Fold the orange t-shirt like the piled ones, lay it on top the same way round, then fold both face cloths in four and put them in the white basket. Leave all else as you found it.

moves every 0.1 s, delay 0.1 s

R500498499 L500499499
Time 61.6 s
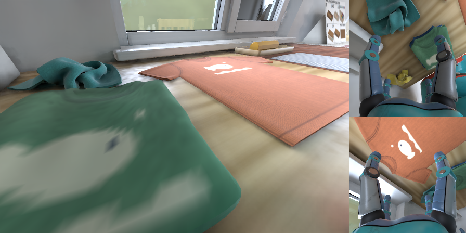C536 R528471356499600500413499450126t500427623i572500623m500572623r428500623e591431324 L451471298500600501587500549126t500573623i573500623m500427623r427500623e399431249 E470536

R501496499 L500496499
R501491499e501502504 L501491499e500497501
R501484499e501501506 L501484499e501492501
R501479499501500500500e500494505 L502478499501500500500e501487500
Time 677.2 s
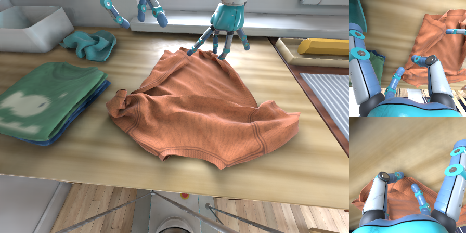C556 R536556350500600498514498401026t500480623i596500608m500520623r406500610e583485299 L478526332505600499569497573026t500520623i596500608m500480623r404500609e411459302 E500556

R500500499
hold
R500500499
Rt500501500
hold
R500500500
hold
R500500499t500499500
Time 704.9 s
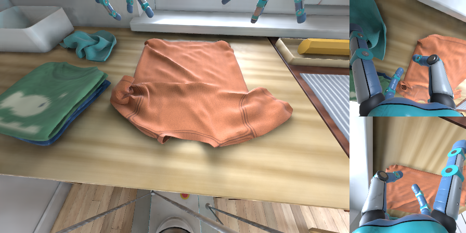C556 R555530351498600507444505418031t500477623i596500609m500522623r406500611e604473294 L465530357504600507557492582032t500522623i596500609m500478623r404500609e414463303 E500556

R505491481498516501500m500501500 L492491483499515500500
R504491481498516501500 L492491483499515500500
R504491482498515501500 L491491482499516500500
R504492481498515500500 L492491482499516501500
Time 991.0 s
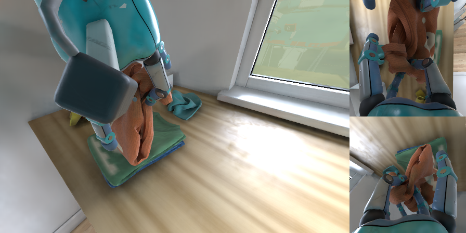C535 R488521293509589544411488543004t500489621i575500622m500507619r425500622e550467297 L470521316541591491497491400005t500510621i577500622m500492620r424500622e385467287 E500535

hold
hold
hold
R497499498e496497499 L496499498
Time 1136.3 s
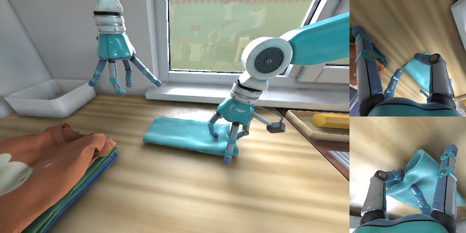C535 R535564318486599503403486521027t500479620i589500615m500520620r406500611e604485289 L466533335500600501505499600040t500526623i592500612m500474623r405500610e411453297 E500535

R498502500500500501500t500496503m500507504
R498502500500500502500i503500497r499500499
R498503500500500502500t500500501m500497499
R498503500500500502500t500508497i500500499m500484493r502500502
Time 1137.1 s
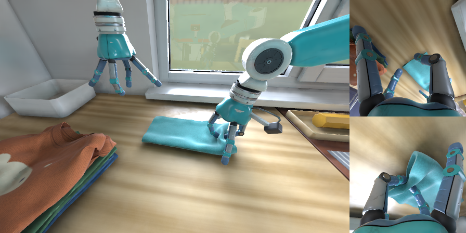C535 R534565318482598503404482521006t500489618i591500613m500509616r409500613e605486288 L466533335500600500505500600040t500526623i592500612m500474623r405500610e411453297 E500535

R498500500501500503500i494500504r505500503
R498502500501500503500t500511495i494500504m500485492r504500502
R498502499501500503500t500512494i494500504r506500503
R498501499500500503500i494500503m500484491r506500503
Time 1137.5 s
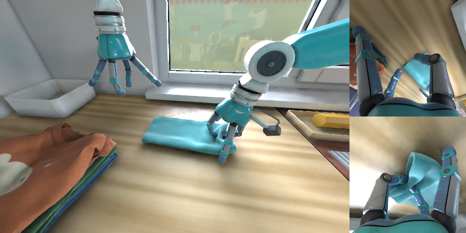C535 R533565319478597505405477521005t500490619i584500617m500508617r415500617e606487288 L466533335500600500505500600040t500526623i592500612m500474623r405500610e411453297 E500535

R498502499500500503500t500513493m500483490r506500503
R498502500500500503500i497500502r506500503
R498501500i496500502m500482489
Rt500513493
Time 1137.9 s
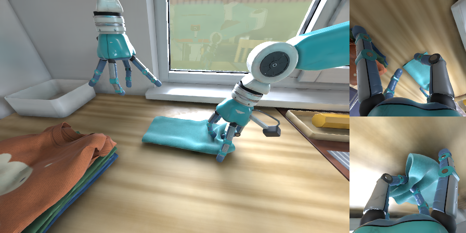C535 R532565319474596505406473521004t500490619i579500620m500509618r423500621e607488287 L466533335500600500505500600040t500526623i592500612m500474623r405500610e411453297 E500535

Ri499500500
Ri499500500
Rt500513492i499500500
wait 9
R500500499 L499499499500502500500
R500499499 L499499499500505500500t500501500m500499500
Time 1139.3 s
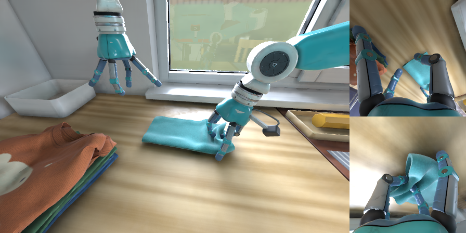C535 R532565319474596505406473521004t500491620i575500622m500509619r424500622e607488287 L466533335500600500505500600040t500526623i592500612m500474623r405500610e411453297 E500535

R499497499 L498498499500507500500
R499495499500500499500m500481487 L497498499500509500500m500499500
R499493499 L497498499500511500500m500499500
R499491499501500499500 L497498499499512500500t500501500m500499500
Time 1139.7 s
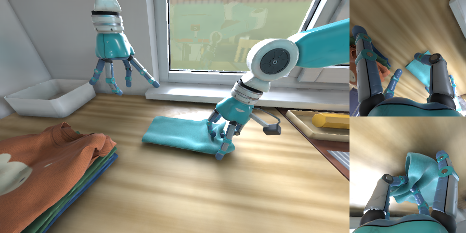C535 R532563319474597505406474521004t500491620i575500622m500509619r424500622e607487287 L465533335500600500517500599041t500527623i592500612m500473623r405500610e410453297 E500535

R499490500 L496498499499513501500
R499491500500500499500 L496498499500513500500m500499500
R498491499 L496498499500513500500
R498491499500500499500t500513492 L496498498500513500500t500501500m500499500
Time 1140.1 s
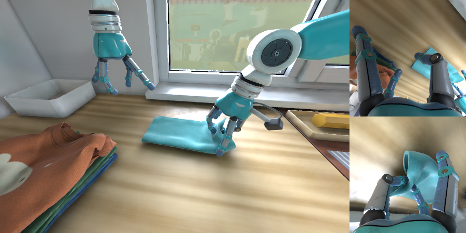C535 R531560319476597505405475521004t500491620i575500622m500508619r424500622e607486288 L464533335500600500536500593043t500528623i592500612m500472623r405500610e408454296 E500535

R498490500 L496498498500512500500
R497490500500499498500m500481487 L496499499500513500500t500501500m500499500
R496490500500499497500 L496499499500513500500m500499500
R495489501499500497500 L495499499500513500500t500501500m500499500
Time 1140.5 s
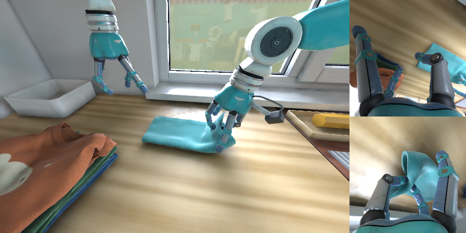C535 R530556319478597505405477520004t500491620i575500622m500508619r424500622e606483289 L462533335499600500553501585045t500529623i592500612m500471623r405500610e407454296 E500535

R494488501 L495498498500513500500m500499500
R493489501500500498500 L495498498500513500500t500501500m500499500
R493489501500500497500 L496499499500512500500m500499500
R492489501500500497500 L496499499500512500500t500501500i502500498m500499500
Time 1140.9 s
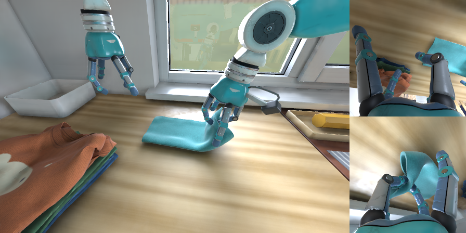C535 R527552320481598504404481520004t500491620i575500622m500508619r424500622e603481291 L460533335499600500569501573047t500530623i592500612m500470623r405500610e405455295 E500535

R492490501499500497500 L496499499500513500500m500499500
R492490501 L496498498500513500500t500501500m500499500
R492492502500500498500 L495498498500513499500i502500498m500499500e496498498
R492493501500500497500 L496499499500513499500t500501500m500499500
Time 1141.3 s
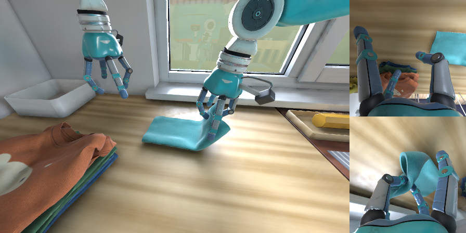C535 R524548320485599503403484521004t500491620i575500622m500508619r424500622e598479293 L458533334499600500581501558049t500531623i591500613m500469623r405500610e403455295 E500535

R492493501500500497500 L496499499501513499500m500499500
R492494501500500497500 L496499499501512499500t500501500i504500497m500499500
R492495501499500497500t500514491 L496498499500512498500m500499500
R492495501499500497500 L496498499500513498500t500501500m500499500
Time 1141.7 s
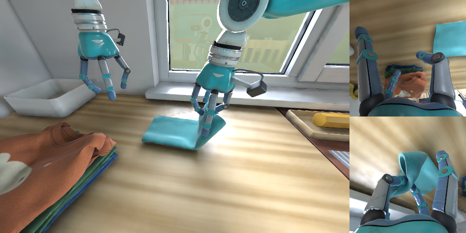C535 R520546321489599503403489521004t500491620i575500622m500508619r424500622e593477295 L456532334501600501591499542051t500532624i591500613m500468623r405500610e401454294 E500535

R492495501500500497500 L496499498501513498500i503500497m500499500
R492495501500500497500 L496499498501513498500t500501500i503500497m500499500
R492495501500500497500 L496499499500513498500i503500497m500499500
R491496501500500497500 L496499499500512498500t500501500m500499500
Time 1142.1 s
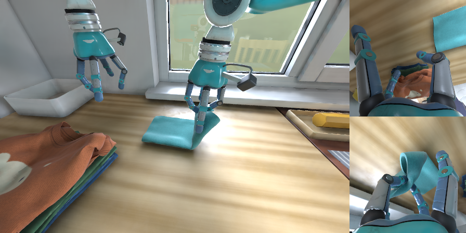C535 R517544322494600502402494521003t500491620i575500622m500508619r424500622e588476297 L454532334504600501597496523053t500533624i593500611m500467623r405500610e398455293 E500535

R491496501499500497500 L496499499501512498500
R491496501499500497500 L496499499501513498500t500501500m500499500
R492497501500500498500 L497499499500511499500
R493498501500500498500e488496502 L498499499500509499500
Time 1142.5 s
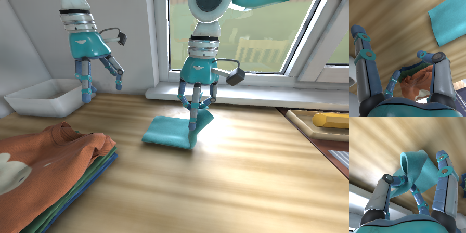C535 R513543323498600500402498521003t500491620i575500622m500508619r424500622e582475298 L453533334507600500600493504055t500534624i593500611m500466623r405500610e395457292 E500535

R495498501 L499499499500507499500
R496498501500500499500 L498499499500505499500
L499499499500503499500
hold
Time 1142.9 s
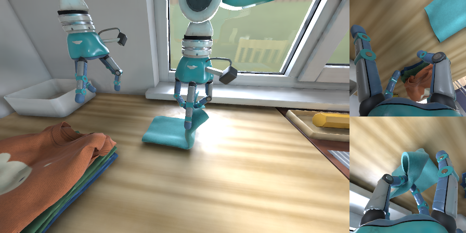C535 R511543323500600500402500521003t500491620i575500622m500508619r424500622e578474299 L452533334508600499600492495055t500534624i593500611m500466623r405500610e394457291 E500535

hold
hold
R497499500500500499500
R495499500500500497500
R492500501500500496500
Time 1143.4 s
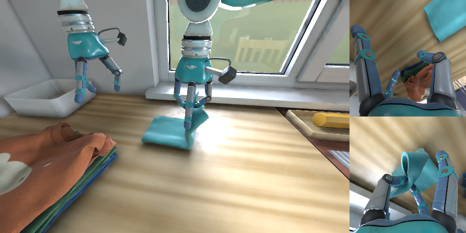C535 R511543324500600500402500521003t500491620i575500622m500508619r424500622e577474299 L452533334509600499599491494055t500534624i593500611m500466623r405500610e394458291 E500535

R491501501499500496500
R489502502499500495500
R488503503499500493500
R488504502499500493500
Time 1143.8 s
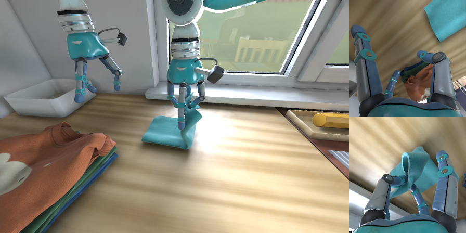C535 R507544324507600499403507521003t500490621i575500622m500508619r424500622e569475299 L452533334509600499599491494055t500534624i593500611m500466623r405500610e394458291 E500535

R489504501499499493500
R490505501499499494500
R490505501499500494500
R491506501500500494500
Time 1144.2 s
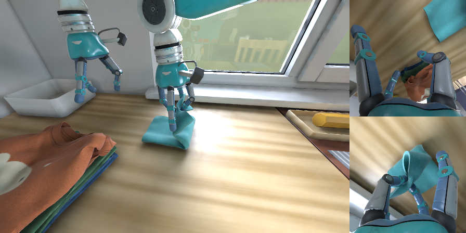C535 R503547325517598496404517520003t500490621i575500622m500507618r424500622e557476298 L452533334509600499599491494055t500534624i593500611m500466623r405500610e394458291 E500535

R492508501500500494500
R493509501499500494500m500482488
R493510501499500494500
R494509500500500495500
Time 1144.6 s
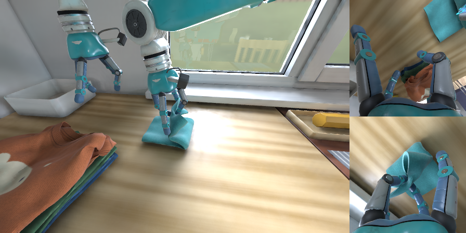C535 R499550326526596495406526520003t500490621i575500622m500507618r424500622e547480296 L452533334509600499599491494055t500534624i593500611m500466623r405500610e394458291 E500535

R495508500500500495500
R497506500
R498504499500500498500
R499502499
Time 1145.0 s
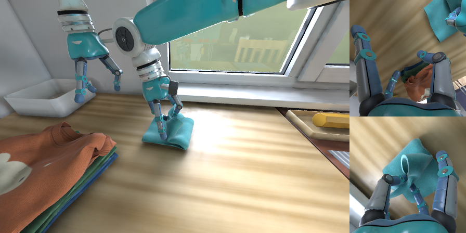C535 R497554327532594494408533520003t500490621i575500622m500506618r424500622e538483292 L452533334509600499599491494055t500534624i593500611m500466623r405500610e394458291 E500535

R499500499500500499500
hold
hold
hold
